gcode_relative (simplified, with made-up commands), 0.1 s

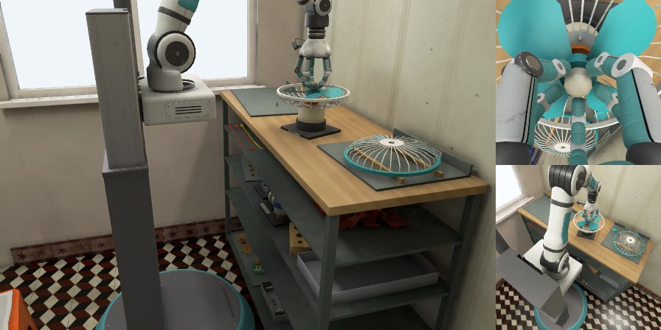R 549 83 1073, 0 -1 -100, 85 -53 0, 39, tips 0 -27 147, 26 -9 147, 16 22 147, -16 23 147, -26 -9 147. Base. Camera -49 -1188 1359, 25 88 -40, 96 -27 0

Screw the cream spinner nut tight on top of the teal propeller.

G91 G1 X0.0 Y0.0 Z0.0 A-0.1 B0.0 C11.5 S39.5
